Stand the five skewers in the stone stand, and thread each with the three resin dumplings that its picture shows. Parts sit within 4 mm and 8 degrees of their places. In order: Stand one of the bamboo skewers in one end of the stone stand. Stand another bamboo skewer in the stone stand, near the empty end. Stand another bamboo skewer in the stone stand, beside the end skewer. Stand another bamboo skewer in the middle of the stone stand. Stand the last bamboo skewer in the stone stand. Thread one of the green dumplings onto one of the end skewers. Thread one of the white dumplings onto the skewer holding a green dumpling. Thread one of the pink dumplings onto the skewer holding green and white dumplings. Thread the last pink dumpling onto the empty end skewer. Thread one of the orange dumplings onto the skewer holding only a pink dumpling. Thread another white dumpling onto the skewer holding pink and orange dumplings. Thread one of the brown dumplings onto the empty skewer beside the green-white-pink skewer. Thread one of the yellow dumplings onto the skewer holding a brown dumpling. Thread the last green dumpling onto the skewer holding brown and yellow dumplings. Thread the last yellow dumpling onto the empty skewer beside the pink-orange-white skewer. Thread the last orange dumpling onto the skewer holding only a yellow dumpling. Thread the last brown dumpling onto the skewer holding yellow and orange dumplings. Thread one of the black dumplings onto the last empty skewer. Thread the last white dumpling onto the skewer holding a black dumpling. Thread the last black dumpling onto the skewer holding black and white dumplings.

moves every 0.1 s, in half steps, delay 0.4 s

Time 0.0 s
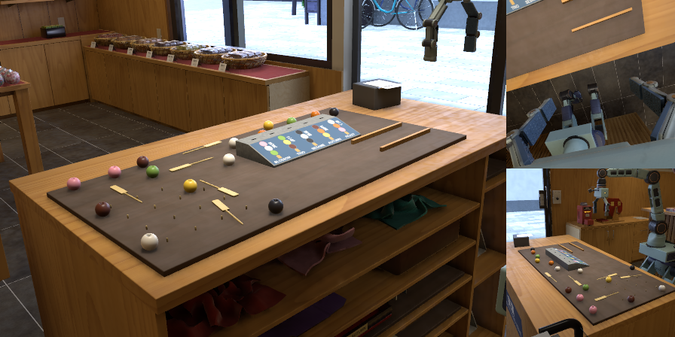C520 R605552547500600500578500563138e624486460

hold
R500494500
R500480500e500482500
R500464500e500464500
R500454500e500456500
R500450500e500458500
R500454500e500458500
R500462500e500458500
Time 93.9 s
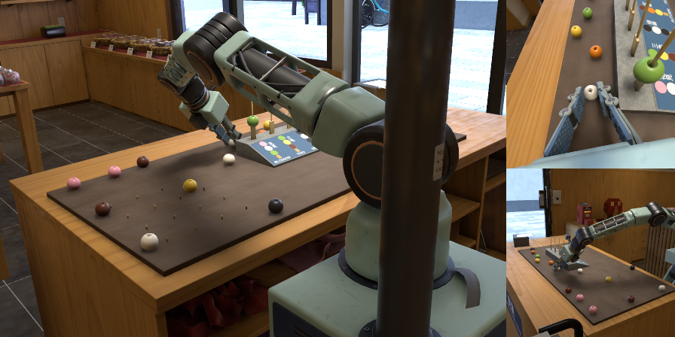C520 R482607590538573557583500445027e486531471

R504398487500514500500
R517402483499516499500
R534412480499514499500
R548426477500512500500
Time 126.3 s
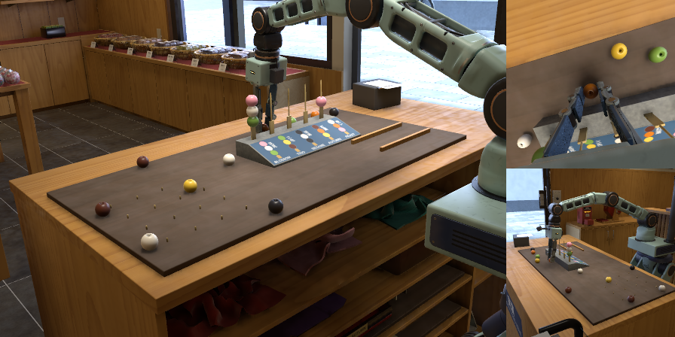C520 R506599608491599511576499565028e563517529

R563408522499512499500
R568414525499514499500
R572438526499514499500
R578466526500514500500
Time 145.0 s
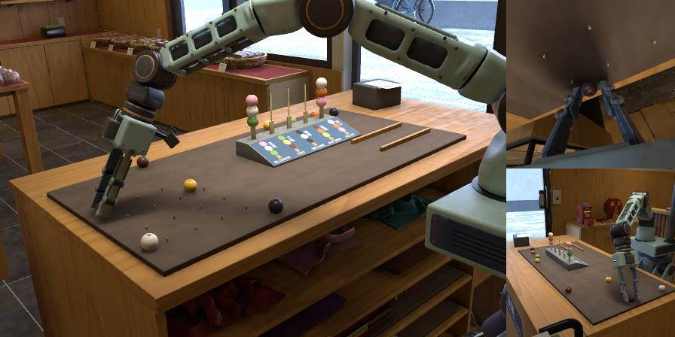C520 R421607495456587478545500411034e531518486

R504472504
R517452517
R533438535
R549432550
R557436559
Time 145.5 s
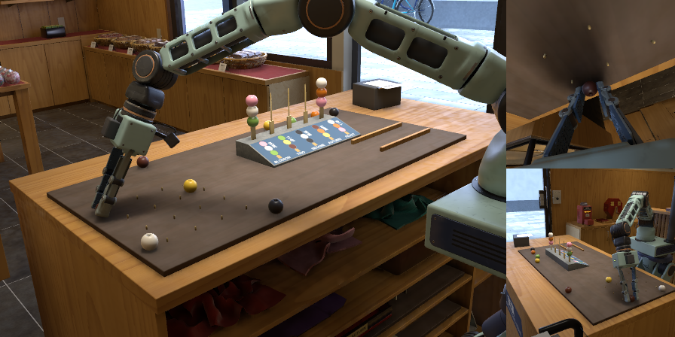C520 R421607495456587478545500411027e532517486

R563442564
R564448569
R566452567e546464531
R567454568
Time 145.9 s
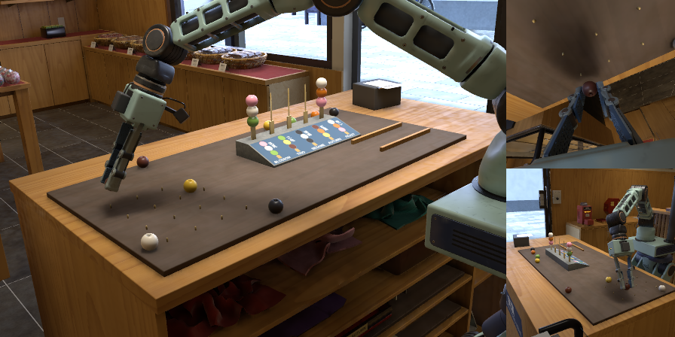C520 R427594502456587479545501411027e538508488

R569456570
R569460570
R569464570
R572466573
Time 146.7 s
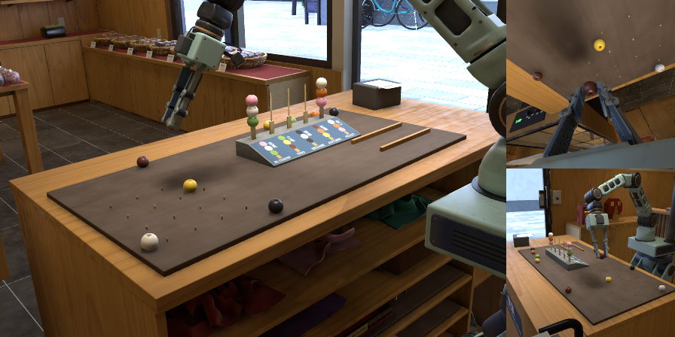C520 R456573532456587479545501411027e558492499

R573482574
R572484575
R573488577
R572492575
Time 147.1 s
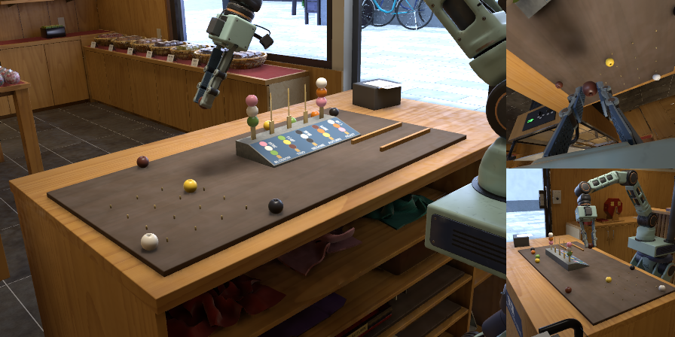C520 R473567548456587478545500411027e567489504

R572494575
R572498578
R569502576
R567506574
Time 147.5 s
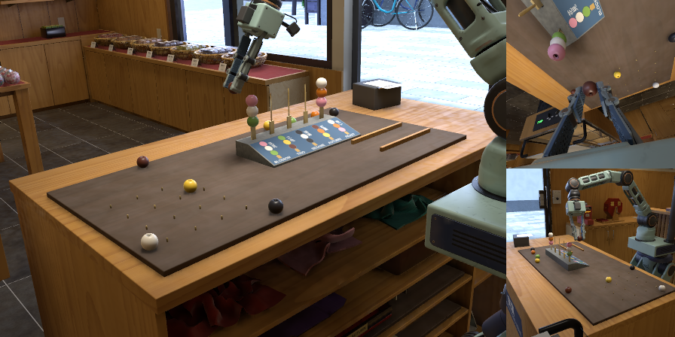C520 R491563567456587478545500411027e574491512

R553510560
R537514542
R519510521
R506504508
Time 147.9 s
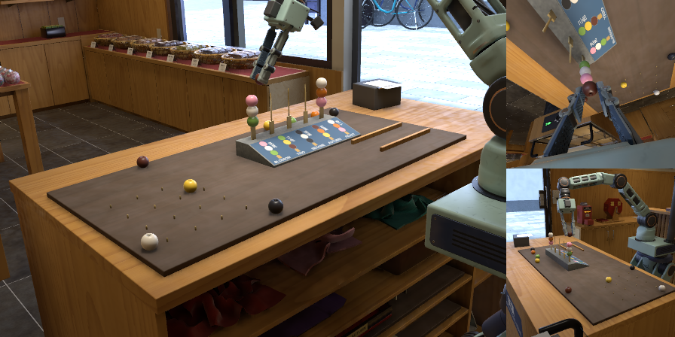C520 R505563582457587478545500411027e577495519

hold
hold
hold
R491502494
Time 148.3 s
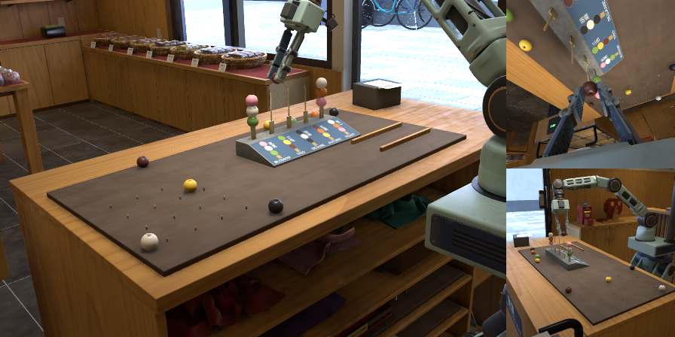C520 R514565591456587478545500411027e580500526

R483504492
R479508490
R480512492
R486516495
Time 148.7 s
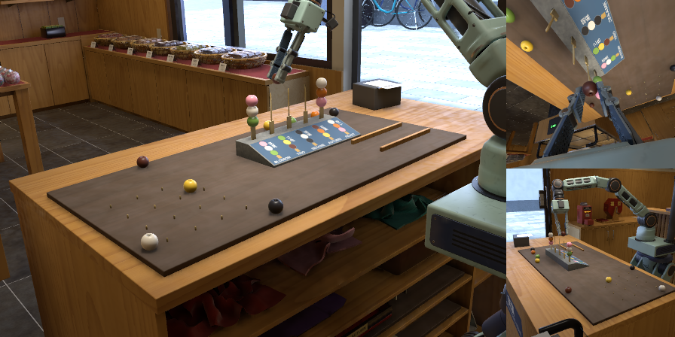C520 R514565592457587478545500411027e580500526

R491520497
R499522499
R500522500
R500528500
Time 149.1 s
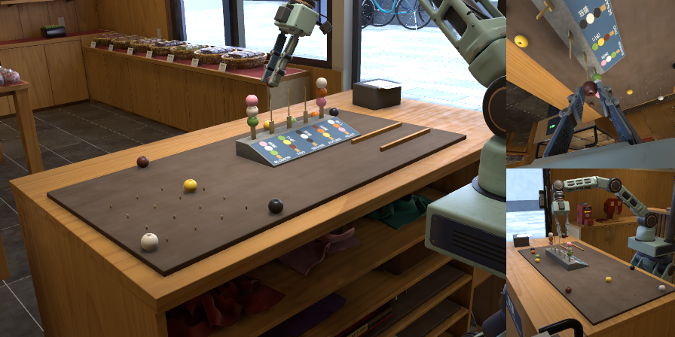C520 R509567590457587478545500411027e578500525

R500536500
R500542500
R500544500
R500544500
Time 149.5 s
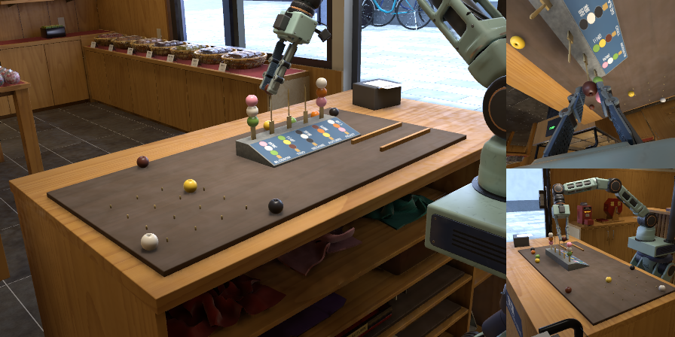C520 R509572589456587478545500411027e577501525

R501540501
R501532501
R500522500
R501514499
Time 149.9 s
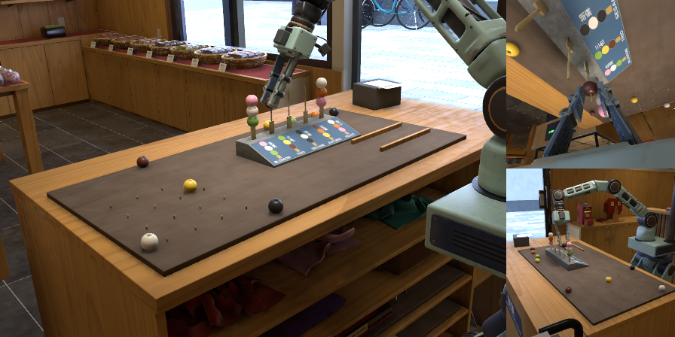C520 R509581589456587478545500411027e577502526

R500508500
hold
R500502500
hold
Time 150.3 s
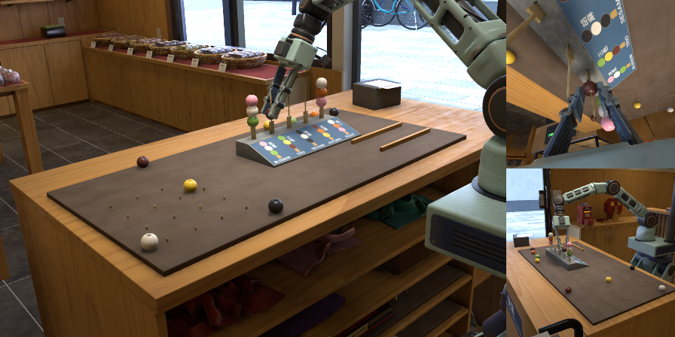C520 R509588589456587478545500411027e576504528

hold
hold
R500500500500500500514
hold
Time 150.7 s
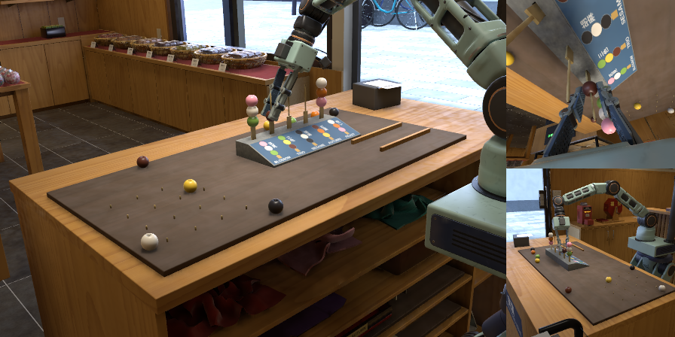C520 R509589589456587478545500411027e576504528

hold
hold
hold
hold
R500488500
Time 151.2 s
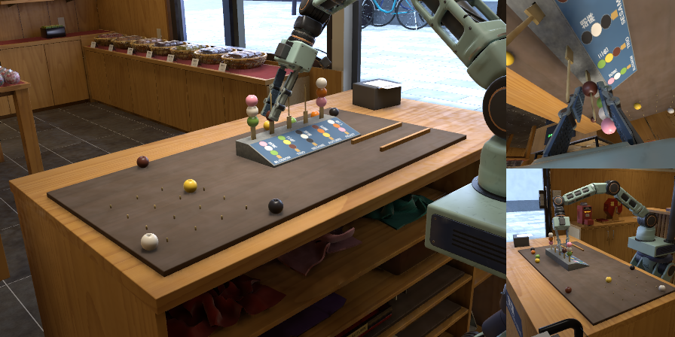C520 R509589589456587478545500411034e576504528

R500468500
R500438500
R499414499
R494404492
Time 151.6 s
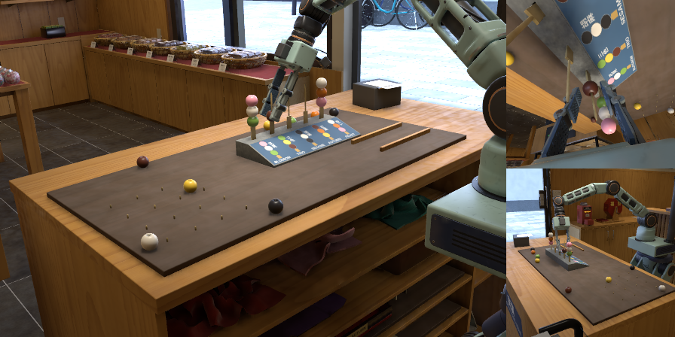C520 R509589589456587478545500411041e576504528

R486410478500500497500
R468436455501500496500
R451462430501500496500
R442490416501500496500
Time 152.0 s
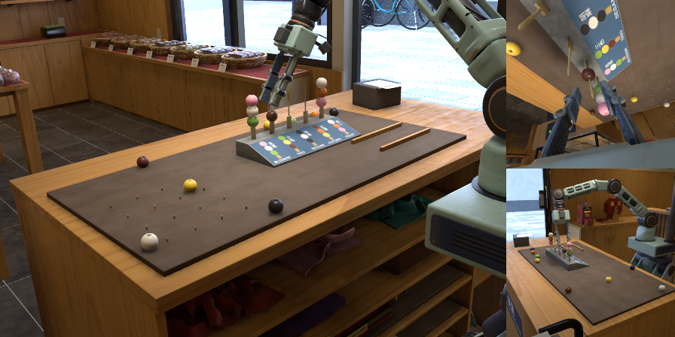C520 R509576589456587479545500411041e577501526

R438510412503500494500
R437526410503500494500
R438536412501500496500
R442546419501500496500
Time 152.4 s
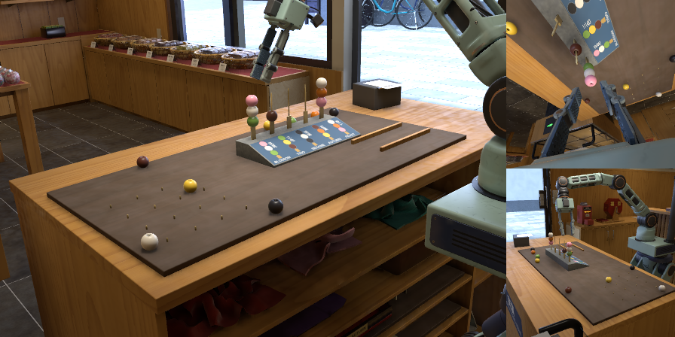C520 R502562580459589479545500411041e575495518

R444554420503500494500
R444556423503500494500
R447558423501500496500
R448560421501500496500
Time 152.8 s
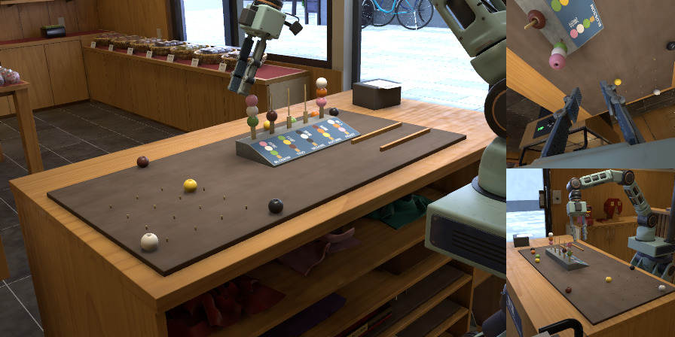C520 R489566561462591481545500410041e571489506

R450560423503500497500
R451562424503500497500
R454562427501500496500
R461556440
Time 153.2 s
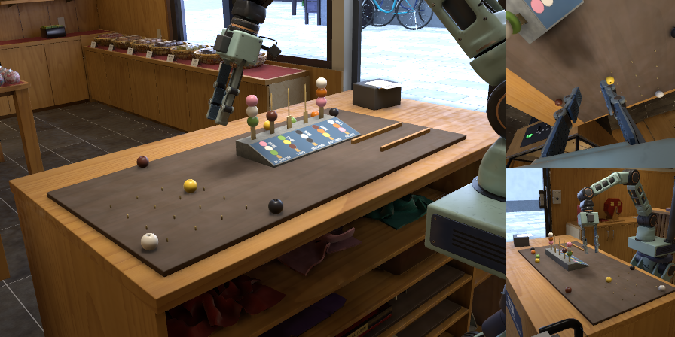C520 R475580541466593483545500410041e562489498

R475542462501500499500
R488524480
R496510493
hold
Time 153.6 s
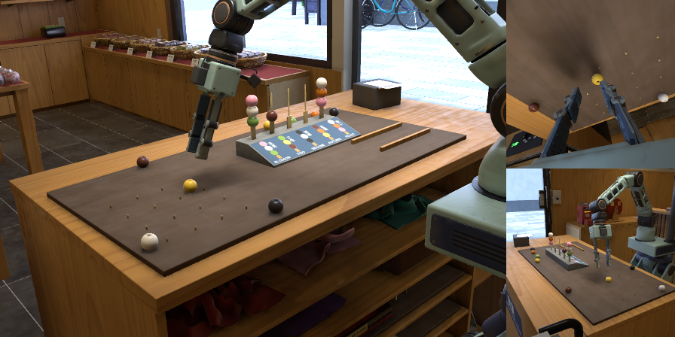C520 R465592526469594484545500411041e556492494

hold
hold
R499508501
R497518500
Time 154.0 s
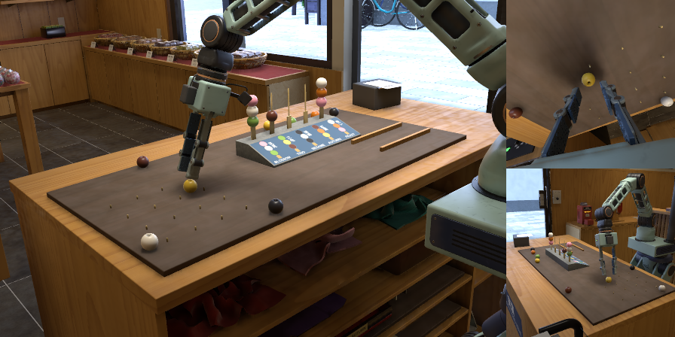C520 R462599521470594485545500411041e553494492

R497526500
R500528500
R500526500
R500518500
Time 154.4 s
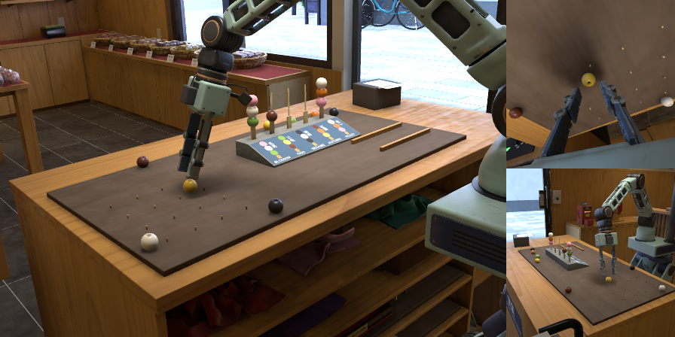C520 R462599521469594485545500411041e552494493

R500512500
R500508500
hold
hold
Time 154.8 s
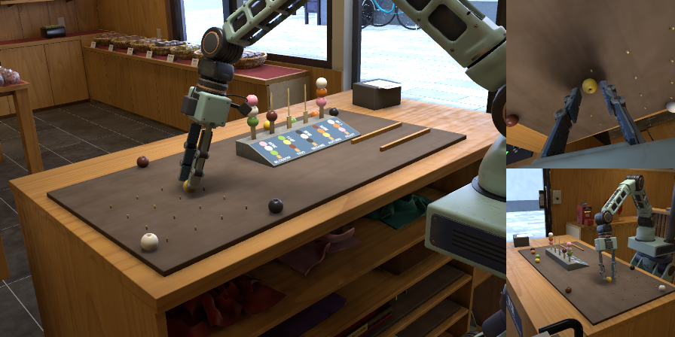C520 R461605521469594484545500411041e551496494

hold
R500500500500500500482
hold
hold
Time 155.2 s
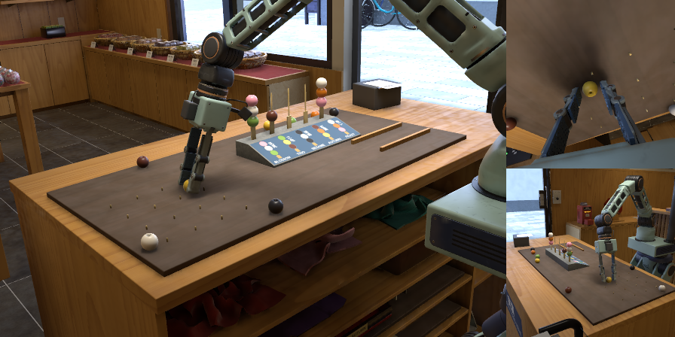C520 R461607521469594484545500411041e550497494

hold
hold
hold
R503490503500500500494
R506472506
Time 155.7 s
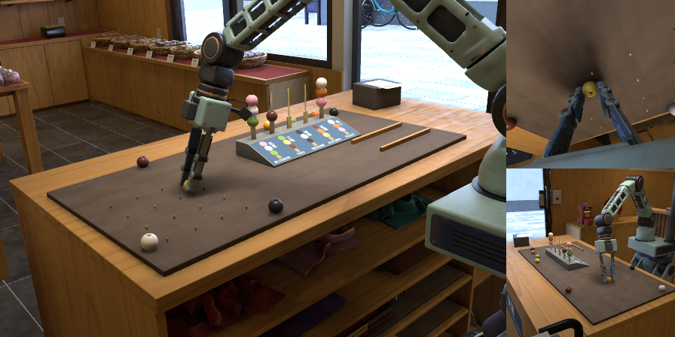C520 R461607521469594484545500411027e550497494

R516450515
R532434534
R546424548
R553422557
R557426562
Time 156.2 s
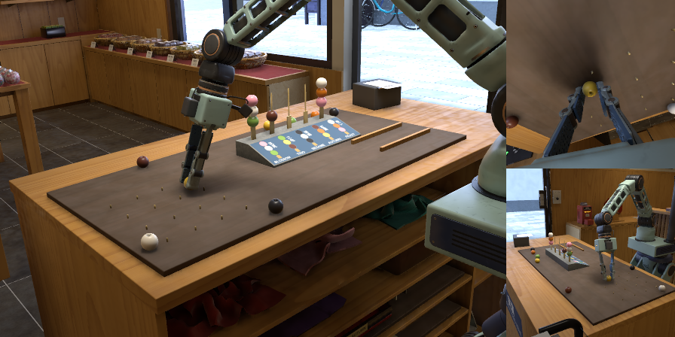C520 R462604521469594485545500411027e551496494

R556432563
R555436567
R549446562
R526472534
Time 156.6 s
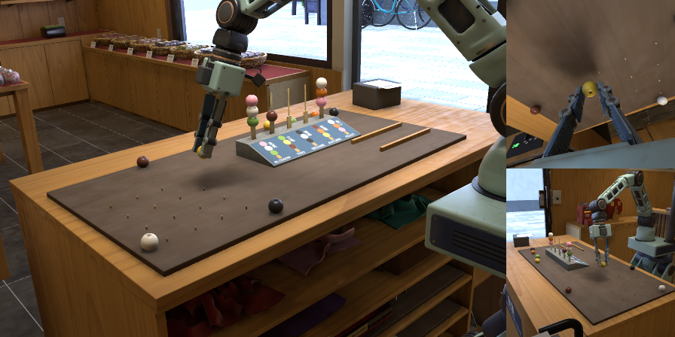C520 R471588531469594485545500411028e560489495

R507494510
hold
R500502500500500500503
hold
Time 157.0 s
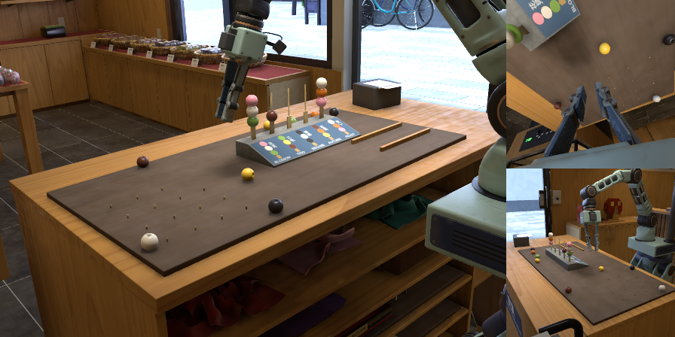C520 R483575545469594485545500411021e567486498

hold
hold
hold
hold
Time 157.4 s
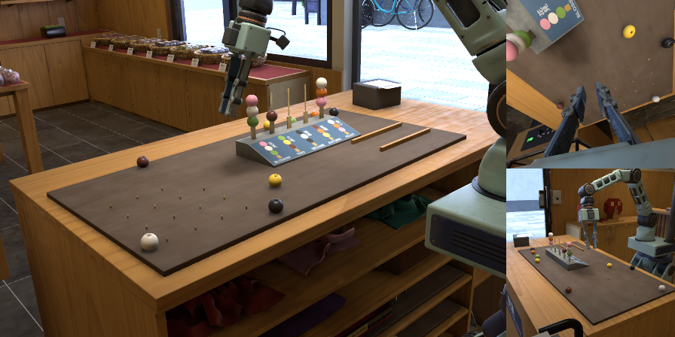C520 R484574546469594484545500411024e568486498

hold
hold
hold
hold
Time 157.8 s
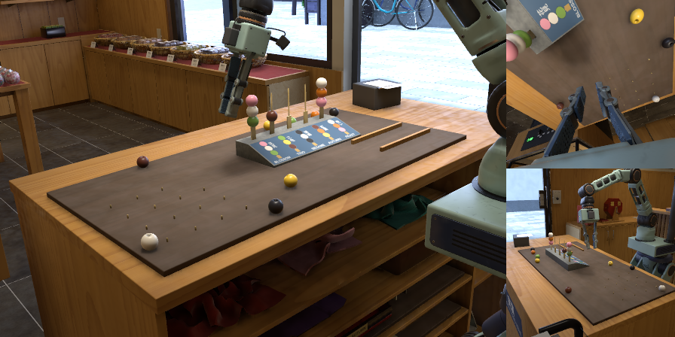C520 R484574546469594484545500411024e568486498

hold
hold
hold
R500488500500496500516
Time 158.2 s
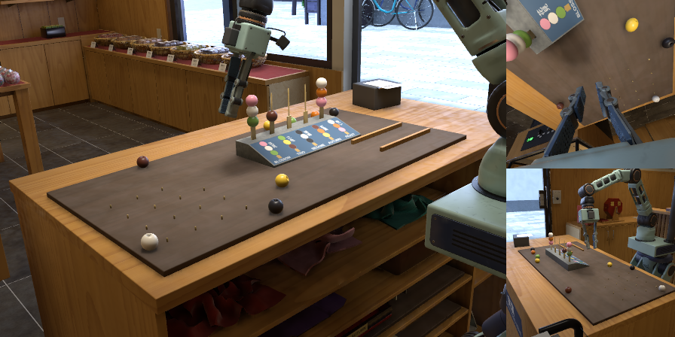C520 R484574546469594484545500411024e568486498

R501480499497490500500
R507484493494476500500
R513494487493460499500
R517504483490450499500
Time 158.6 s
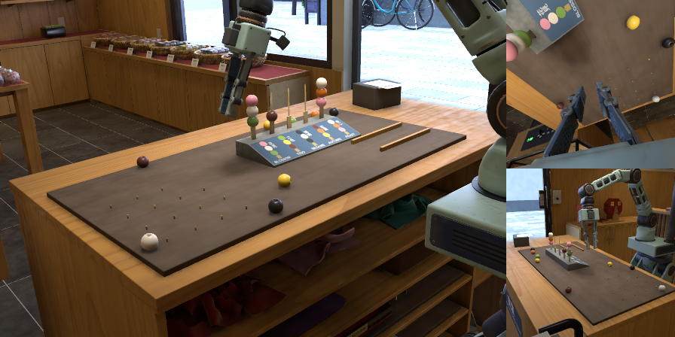C520 R484574546469594484545500411024e568486498

R521514481489446497500
R524522478487442499500
R522524477487442499500
R525524477489444497500
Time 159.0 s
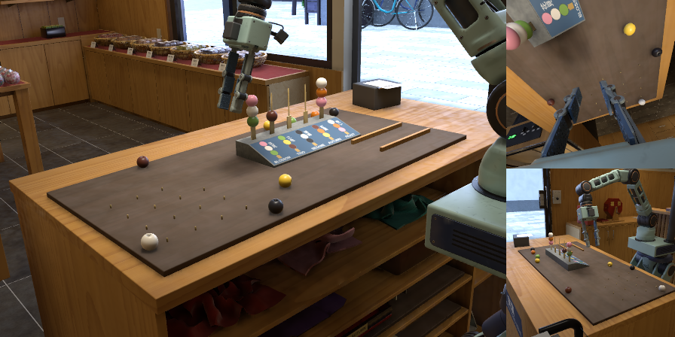C520 R485571545473593476560497420040e567488501

R524524478489444497500
R524524478487442499500
R522524480487444499500
R522522477489444497500
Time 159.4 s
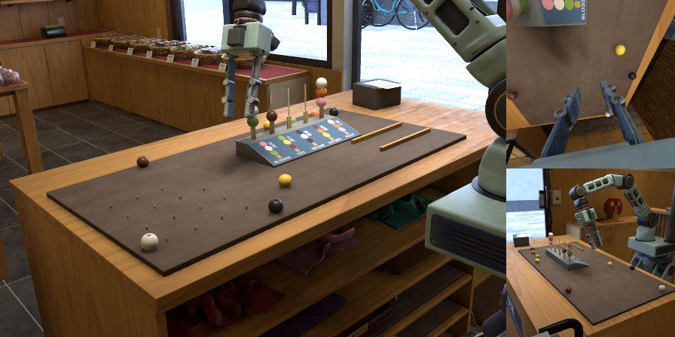C520 R490574540488591460587491452040e563496509

R524522478489444497500
R522524480489444497500
R524524481489444497500
R524524478489444497500
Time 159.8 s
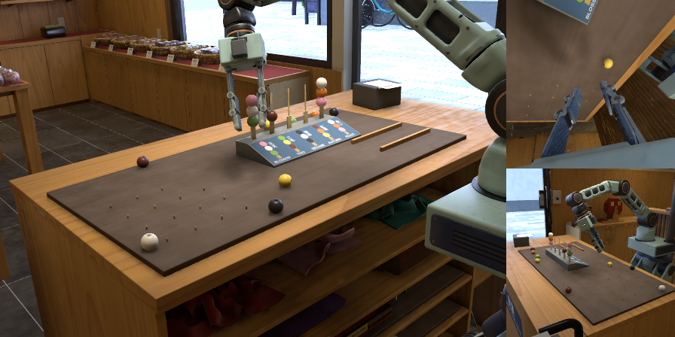C520 R496580536508587451599487494040e557505514

R524522478487444499500
R524524481489444497500
R524524481489444497500
R522526480489444497500
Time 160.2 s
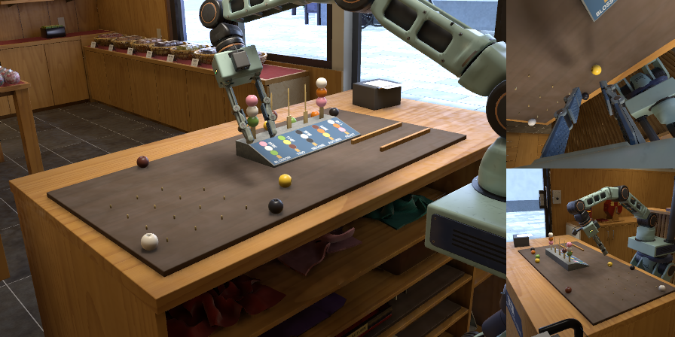C520 R501585531531582452592487537040e550513514

R524526481490444499500
R522528483489444500500
R518528484489448500500
R511524491493460499500
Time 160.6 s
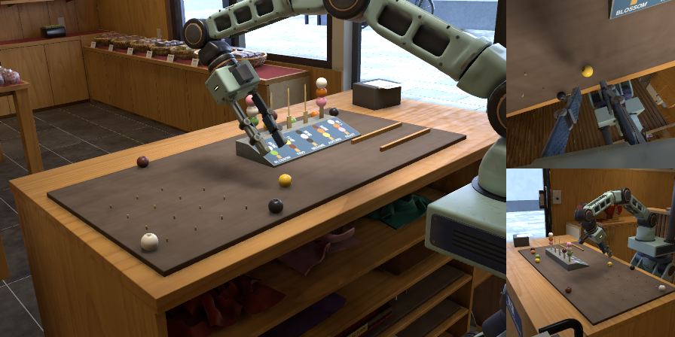C520 R506590527551578462568491573040e546515511

R507516496496474499500
R503508500497488500500
R500504500
hold
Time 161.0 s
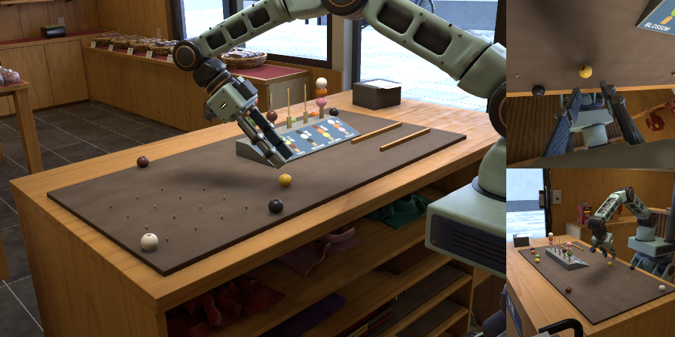C520 R511596523563575480533498595040e543513506

hold
R499508499
R496518499
R497528500
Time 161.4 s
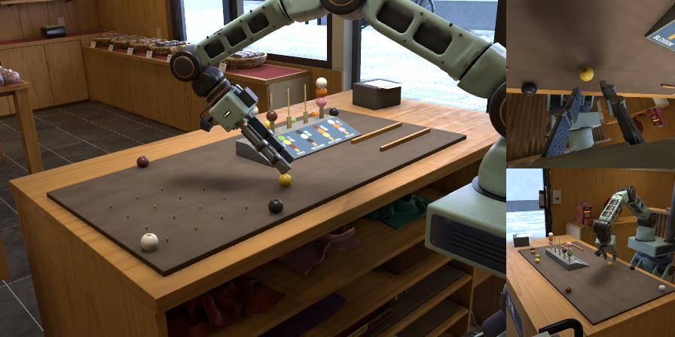C520 R511598522566574486520500598040e543513504

R500530500
R500526500
R499520499
R500512500
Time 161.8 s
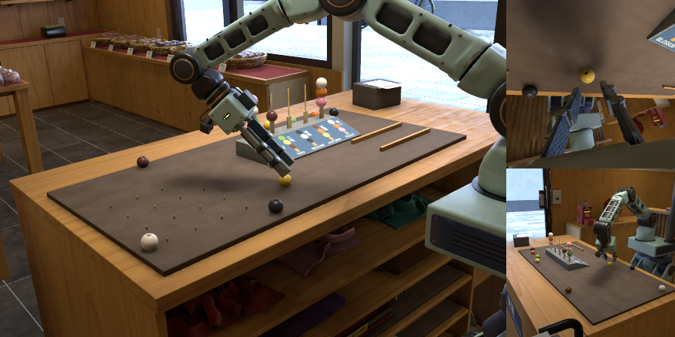C520 R511600522565574486521500598040e542514504

R500506500
hold
hold
hold
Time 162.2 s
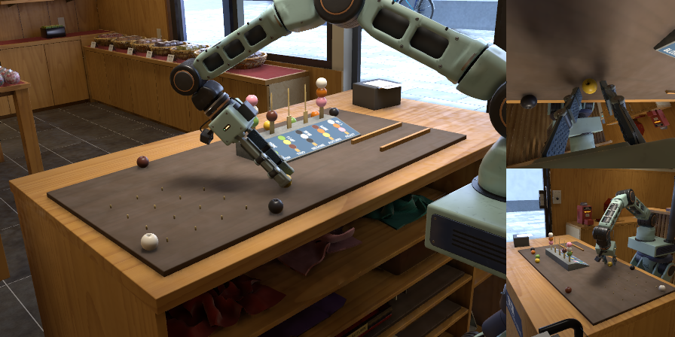C520 R511606522566574486521500598040e541517505

R500500500500500500483
hold
hold
hold
hold
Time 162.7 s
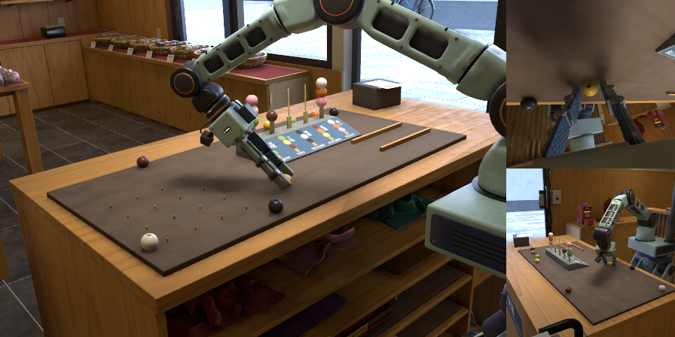C520 R511607522565574486521500598040e541517505

hold
R500492500501500501495
R501478501500500503500
R503462508500500511500
R507450521503498523500
R513442541505498535500
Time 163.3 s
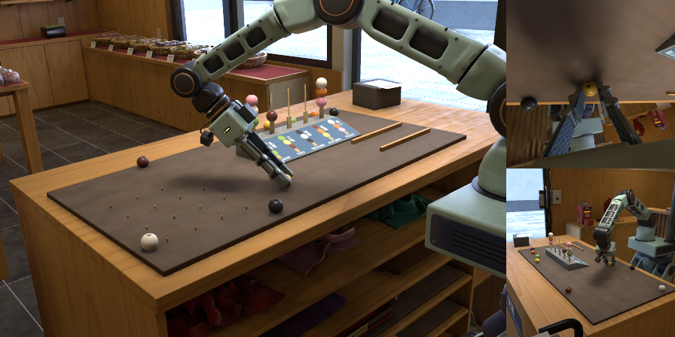C520 R511607522565574486521500598027e541517505

R516440555505498547500
R515442568505498552500
R514444575506496554500
R509446579508496552500
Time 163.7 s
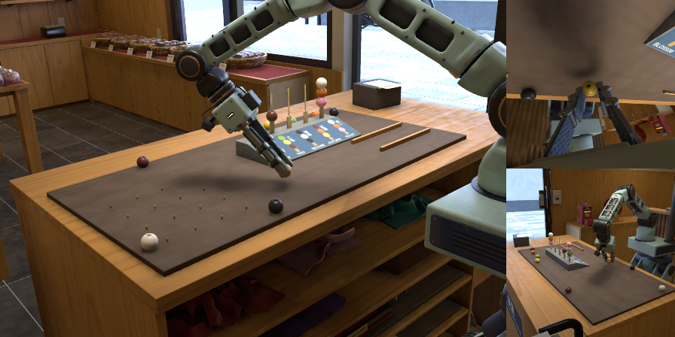C520 R511600524559580488520501598026e547508505

R502446581508498552500
R497446583508498552500
R493446585506496554500
R491448584505496552500
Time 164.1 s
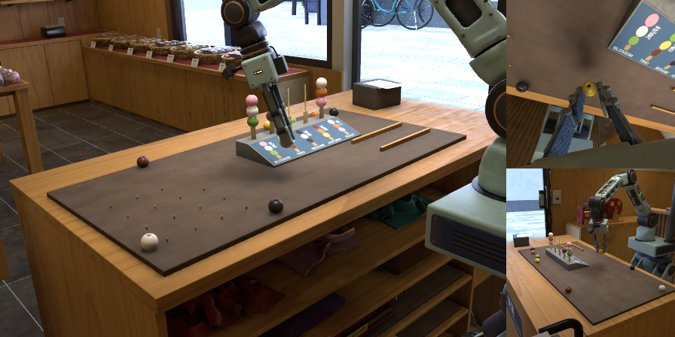C520 R515587538525596492517503599026e569488504

R490450585506496554500e565494519
R491458586508496552500
R494468586508496552500
R492482579506496551500
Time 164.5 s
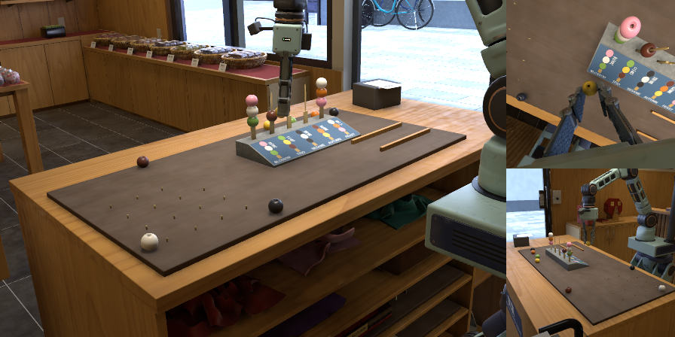C520 R514575556486599498513504599026e587479502

R498498574505498547500
R499512558505498535500
R498520534505498521500
R497518514503500511500
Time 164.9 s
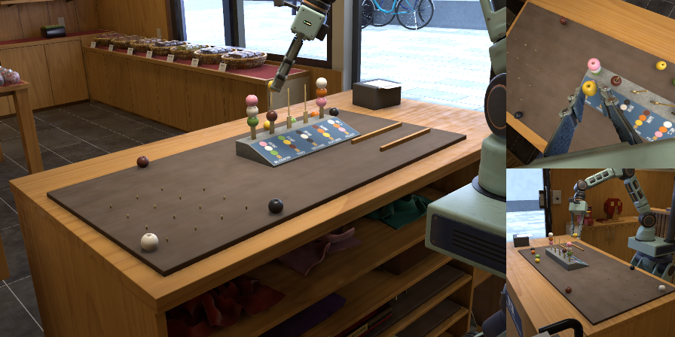C520 R513565575449586501508503600026e601480508

R500510503
R500502500
hold
hold
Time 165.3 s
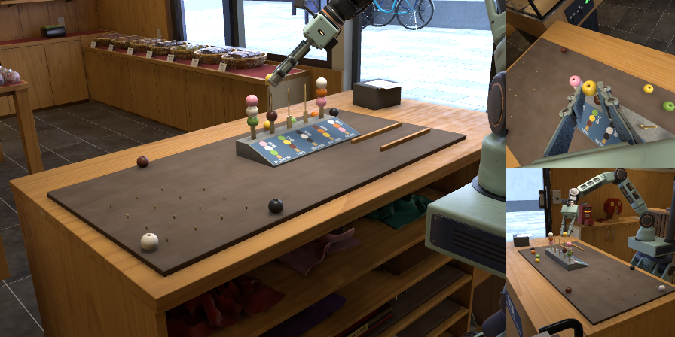C520 R513566588428570503506502600026e611486518

R500506500
R500510500
R499514501
R500514500
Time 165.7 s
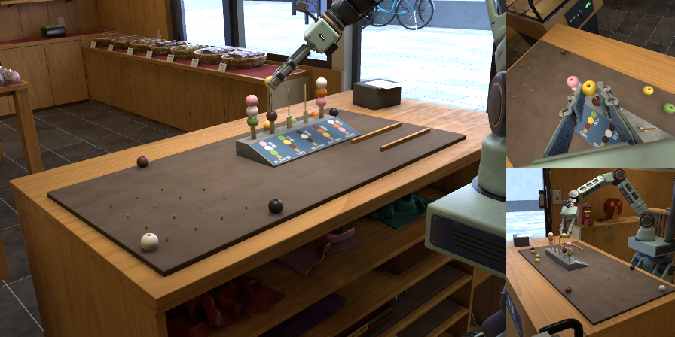C520 R512568589427568504506501600026e612487519

R500518500
R500520500
R499528501
R497532503
